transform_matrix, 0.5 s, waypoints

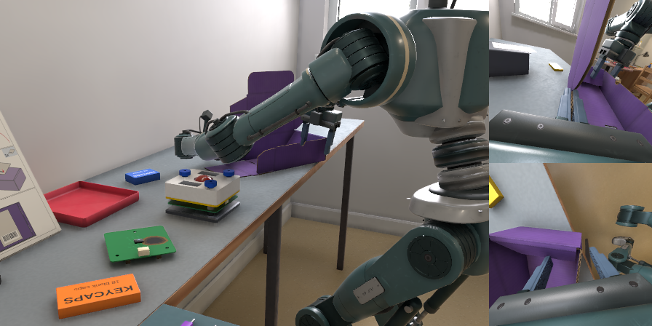R 409 -84 48, 16 2 -99, -96 -25 -16, 71. L 540 84 57, -5 -99 -9, -100 5 2, 2. Base. Camera -477 963 372, 73 -63 -27, -65 -76 2
right matrix: 0.247 -0.956 0.157 0.409 -0.969 -0.247 0.020 -0.084 0.020 -0.157 -0.987 0.048; gripper: 0.071
left matrix: 0.018 -0.998 -0.053 0.540 -0.089 0.051 -0.995 0.084 0.996 0.022 -0.088 0.057; gripper: 0.002
base: 0.000 0.000 0.000

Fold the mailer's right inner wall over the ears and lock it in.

right matrix: 0.590 -0.803 0.087 0.404 -0.805 -0.593 -0.003 -0.112 0.054 -0.068 -0.996 0.044; gripper: 0.088
left matrix: 0.012 -0.999 -0.053 0.540 -0.104 0.051 -0.993 0.084 0.995 0.018 -0.103 0.054; gripper: 0.000
